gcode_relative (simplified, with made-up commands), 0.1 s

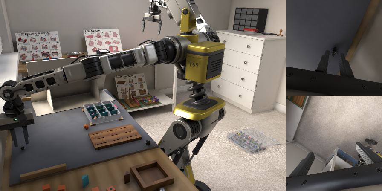R 586 -317 334, 15 0 -99, -88 -45 -13, 110. L 230 769 42, 0 0 -100, 27 96 0, 26. Base. Camera -655 995 551, 66 -66 -37, -70 -71 1

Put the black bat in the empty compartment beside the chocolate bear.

T2 G91 G1 X-0.5 Y0.0 Z-4.2
